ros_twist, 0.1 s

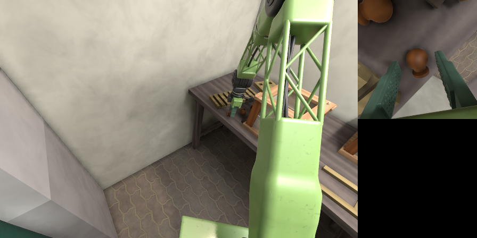R 797 14 32, 0 0 -100, -100 -4 0, 51. Base. Camera 19 208 723, 69 12 -71, 17 -99 0

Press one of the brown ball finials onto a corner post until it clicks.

twist: {linear: {x: -0.002, y: 0.000, z: -0.063}, angular: {x: 0.00, y: 0.00, z: 0.00}}
gripper: {position: 0.051}
cmd_vel: {linear: {x: 0.000, y: 0.000}, angular: {z: 0.00}}
